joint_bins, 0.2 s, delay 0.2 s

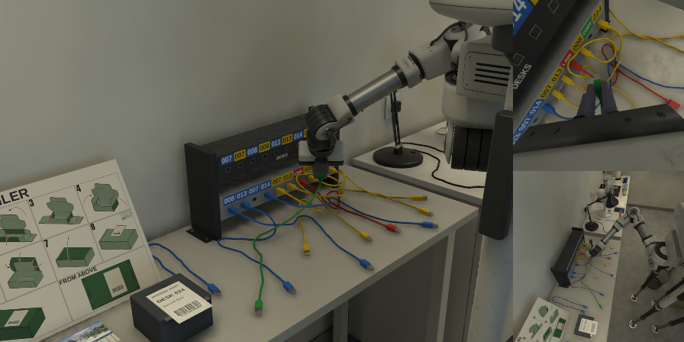R joints 61 109 -113 120 -121 72 -65, 739 -147 894, 40 -42 -82, -72 -70 0, 13. Torso joints 665. Camera -183 848 1457, 71 -60 -38, -65 -76 -3

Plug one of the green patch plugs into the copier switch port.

148 132 122 121 131 83 72 0 127
